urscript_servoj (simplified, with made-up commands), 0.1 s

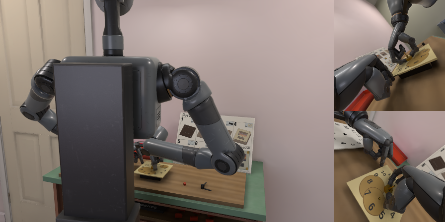R joints -1 36 -57 120 -13 -69 59, 398 -72 871, 0 -1 -100, 99 15 0, 9, tips 17 28 107, 25 63 109, 6 44 65, -13 41 58. L joints 41 52 -92 94 31 26 16, 466 7 873, 16 -59 -79, -20 76 -62, 0, tips 23 -44 81, 23 -47 124, 6 -44 75, -13 -40 67. Torso joints 774. Base. Camera -789 -277 1406, 97 12 -21, 13 -99 1
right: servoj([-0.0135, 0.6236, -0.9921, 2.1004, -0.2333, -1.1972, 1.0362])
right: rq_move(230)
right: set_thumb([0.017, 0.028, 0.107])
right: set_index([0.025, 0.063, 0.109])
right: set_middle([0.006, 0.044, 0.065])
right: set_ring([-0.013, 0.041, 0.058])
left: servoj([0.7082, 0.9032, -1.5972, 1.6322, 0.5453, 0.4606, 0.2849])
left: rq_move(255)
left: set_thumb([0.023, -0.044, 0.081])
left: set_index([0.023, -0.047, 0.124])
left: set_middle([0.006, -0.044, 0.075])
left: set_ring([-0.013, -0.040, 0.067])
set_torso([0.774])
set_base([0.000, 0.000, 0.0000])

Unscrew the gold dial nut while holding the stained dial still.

right: servoj([0.1296, 0.8440, -1.0373, 2.1446, 0.1163, -0.9079, 0.6831])
right: rq_move(255)
right: set_thumb([0.018, 0.035, 0.104])
right: set_index([0.024, 0.055, 0.106])
right: set_middle([0.006, 0.045, 0.064])
right: set_ring([-0.013, 0.041, 0.057])
left: servoj([0.7105, 0.9031, -1.5988, 1.6298, 0.5455, 0.4629, 0.2871])
left: set_ring([-0.013, -0.040, 0.066])
set_base([0.000, 0.000, 0.0004])
